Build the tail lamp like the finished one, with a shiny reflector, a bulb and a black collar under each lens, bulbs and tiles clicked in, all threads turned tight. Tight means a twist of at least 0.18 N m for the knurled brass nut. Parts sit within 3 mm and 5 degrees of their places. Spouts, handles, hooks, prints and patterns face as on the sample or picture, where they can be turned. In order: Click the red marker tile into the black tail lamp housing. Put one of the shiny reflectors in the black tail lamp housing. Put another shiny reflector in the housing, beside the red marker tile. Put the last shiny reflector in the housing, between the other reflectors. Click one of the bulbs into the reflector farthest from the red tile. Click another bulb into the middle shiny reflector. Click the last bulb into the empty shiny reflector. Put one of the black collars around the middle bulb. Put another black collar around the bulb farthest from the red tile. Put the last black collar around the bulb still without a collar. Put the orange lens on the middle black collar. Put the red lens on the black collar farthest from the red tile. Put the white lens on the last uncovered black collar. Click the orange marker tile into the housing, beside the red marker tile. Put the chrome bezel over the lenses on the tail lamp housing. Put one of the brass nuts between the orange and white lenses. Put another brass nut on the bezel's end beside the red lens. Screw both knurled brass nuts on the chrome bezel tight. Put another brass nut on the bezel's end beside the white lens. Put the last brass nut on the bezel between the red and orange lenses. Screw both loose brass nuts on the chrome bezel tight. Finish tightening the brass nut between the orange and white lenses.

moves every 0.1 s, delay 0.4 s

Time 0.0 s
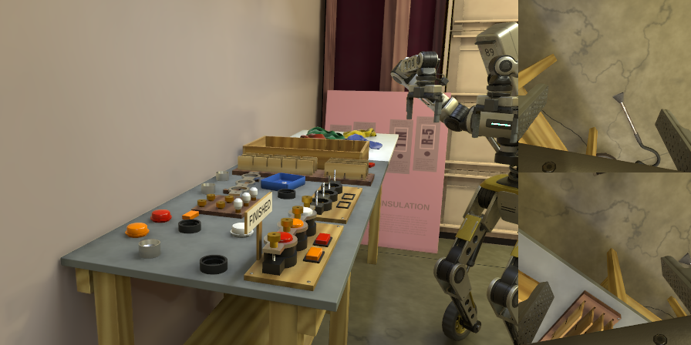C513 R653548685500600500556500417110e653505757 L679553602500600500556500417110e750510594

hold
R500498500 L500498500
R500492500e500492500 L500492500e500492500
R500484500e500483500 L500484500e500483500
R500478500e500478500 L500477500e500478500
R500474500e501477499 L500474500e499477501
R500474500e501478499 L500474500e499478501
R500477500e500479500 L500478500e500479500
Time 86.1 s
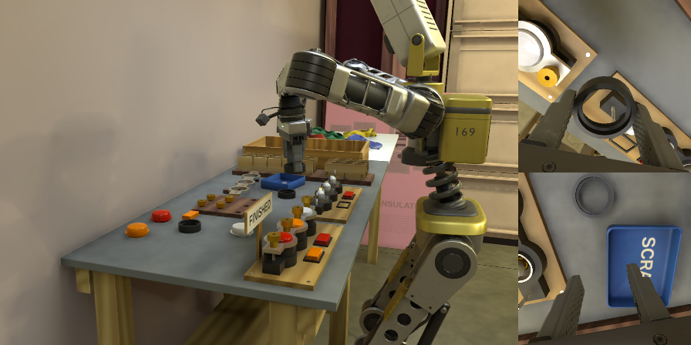C513 R531574636500600500405500532045e586505680 L529567560509600501480500598057e525502488

L529508548
L528516545501500498500
L525525541
L517533530
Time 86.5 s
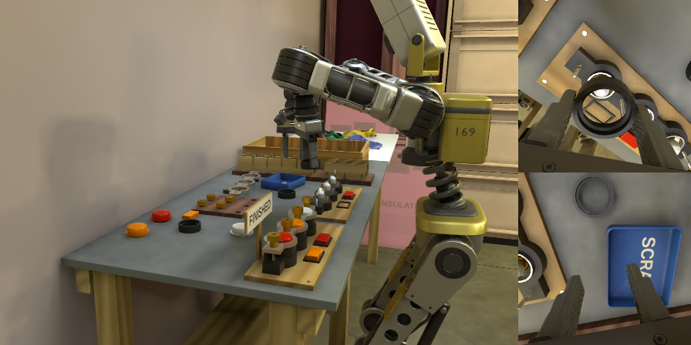C513 R531574636500600500405500532045e586505680 L542568581511599502480500598057e520501511

L509535517e502515525
L503529506e500512512
L501519501e499508504
L500509500
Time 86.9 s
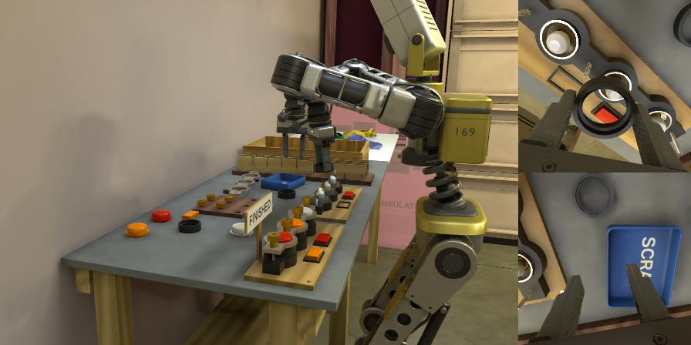C513 R531574636500600500405500532045e586505680 L553580599513599502480500598057e521506531

hold
L499500500
hold
hold
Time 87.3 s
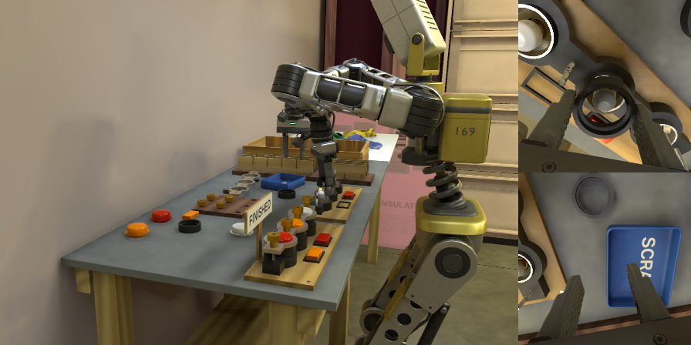C513 R531574635500600500405500532045e586505680 L553587600513599503480500598057e521510535

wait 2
L499500499
L499501499
L499503499500501499500
L500505500
L500506500500500500500
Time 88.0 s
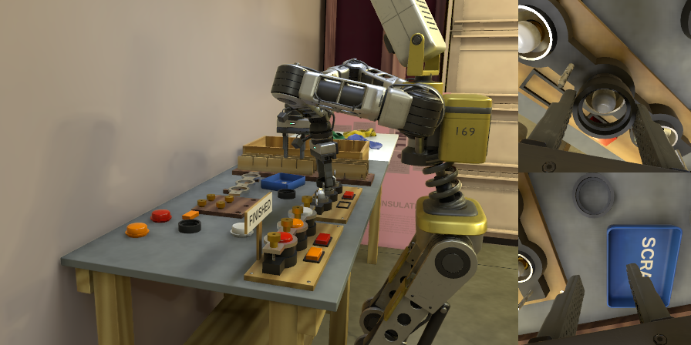C513 R531574636500600500405500532045e586505680 L553587600513599503480500598057e521510535

L500505500
L500504500
L501503500
L502502500500500501500
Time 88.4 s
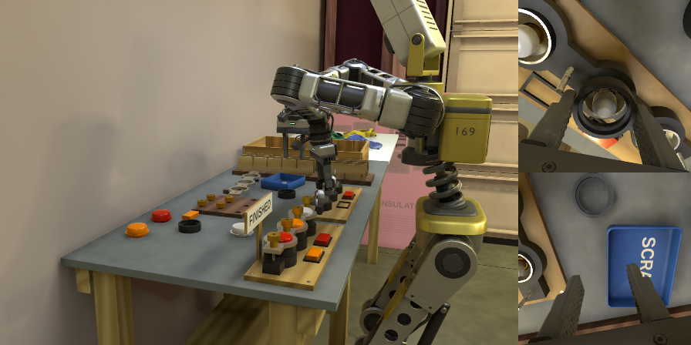C513 R531574636500600500405500532045e586505680 L553589600514599503481500598057e521511535

L503502501499500502500
L502502501499500503500
L501502500499500504500
L501503500499500506500
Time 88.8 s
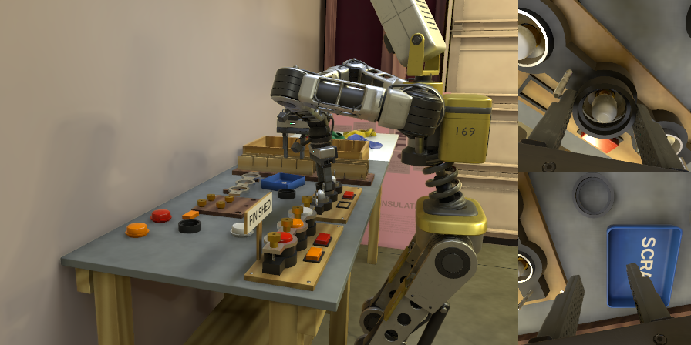C513 R531574636500600500405500532045e586505680 L553590600513599503481500598057e521511535

L500504500499500507500
L500504500499500506500
L499504500499500505500
L499504500
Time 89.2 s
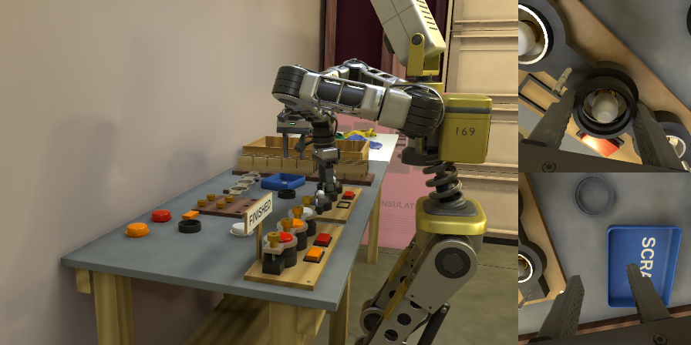C513 R531574635500600500405500532045e586505680 L554592600506600501481500598057e522510538

hold
hold
L500500500
hold
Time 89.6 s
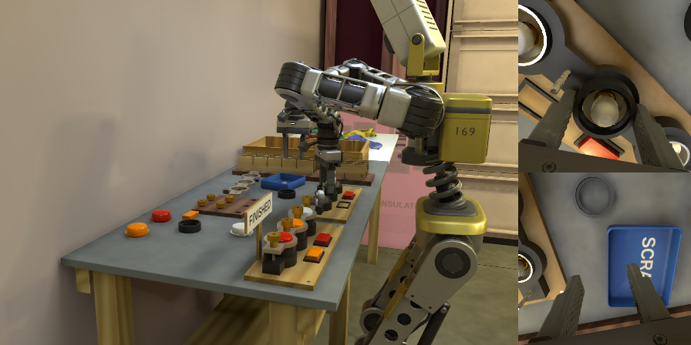C513 R531574635500600500405500532045e586505680 L554593600500600500481500598057e524508542

hold
hold
L500500500500500500521
hold
hold
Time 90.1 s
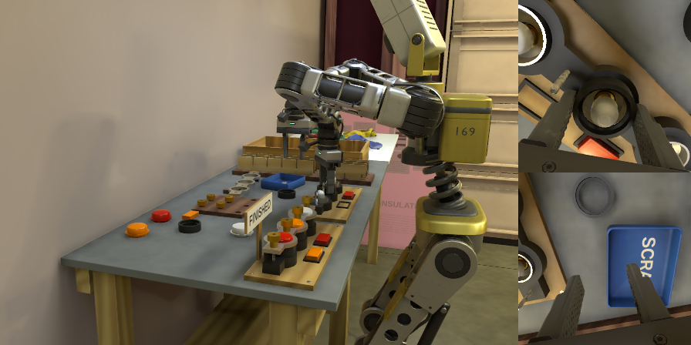C513 R531574635500600500405500532045e586505680 L554593600500600500481500598057e524508542

hold
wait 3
L500496500
L500490499
L498478499
